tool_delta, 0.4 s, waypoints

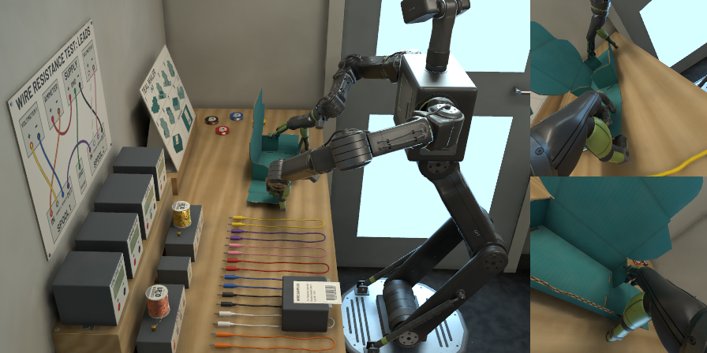R 101 1009 1860, -16 98 12, -94 -19 29, 96, tips 5 -7 123, 27 132 109, 7 111 125, -13 112 120, -29 108 100. L 58 1041 1527, 0 100 10, 0 10 -100, 29, tips 16 -16 107, 16 -78 108, 6 -43 74, -10 -40 66, -22 -39 59. Base. Camera 1051, 0 53 85, 100 0 0

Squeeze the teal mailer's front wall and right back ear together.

R499495509507499500500t500500500i495497503m502499500r500500500l500500500 L500500500500500500499t499499500i500500499m500500501r500500500l500500499 B500500500
